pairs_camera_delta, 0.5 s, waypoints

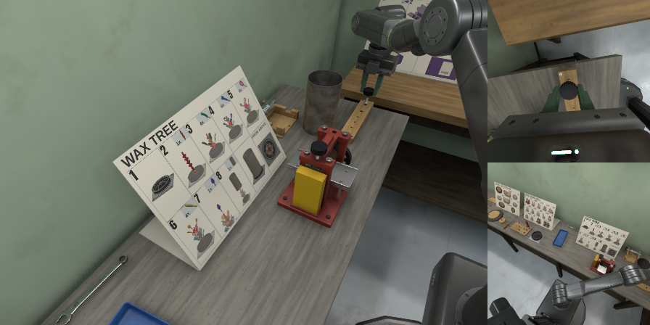R 424 -245 1011, 5 72 69, 80 39 -46, 33. Camera 626, -5 -72 -69

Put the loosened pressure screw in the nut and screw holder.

position x=+1 y=+10 z=+9 grip=-8
